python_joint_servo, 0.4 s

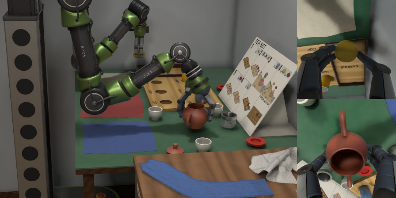R joints 0 3 122 -19 -89 -155, 500 -260 70, 0 0 -100, -85 52 0, 85, tips 0 -51 145, 12 52 146, -12 51 147. L joints 26 -4 138 -32 -105 -143, 350 413 112, 0 -1 -100, 18 98 -1, 47, tips 0 32 145, 12 -33 146, -12 -31 146. Torso joints 521. Base. Camera 159 -1870 763, 10 93 -36, 100 -10 2
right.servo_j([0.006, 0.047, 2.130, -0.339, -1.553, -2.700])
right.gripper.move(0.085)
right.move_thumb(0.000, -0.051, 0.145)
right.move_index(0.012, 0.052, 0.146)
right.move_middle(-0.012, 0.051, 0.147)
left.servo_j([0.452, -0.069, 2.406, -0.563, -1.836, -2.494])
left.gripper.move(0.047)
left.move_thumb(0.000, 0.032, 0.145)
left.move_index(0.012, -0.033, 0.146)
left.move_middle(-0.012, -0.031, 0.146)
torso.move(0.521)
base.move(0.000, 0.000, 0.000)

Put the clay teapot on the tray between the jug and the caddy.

right.servo_j([-0.155, 0.148, 2.205, -0.379, -1.733, -2.722])
right.gripper.move(0.070)
right.move_thumb(0.000, -0.027, 0.143)
right.move_index(0.012, 0.030, 0.145)
right.move_middle(-0.012, 0.031, 0.146)
left.gripper.move(0.032)
left.move_thumb(0.000, 0.019, 0.142)
left.move_index(0.012, -0.020, 0.144)
left.move_middle(-0.012, -0.021, 0.145)
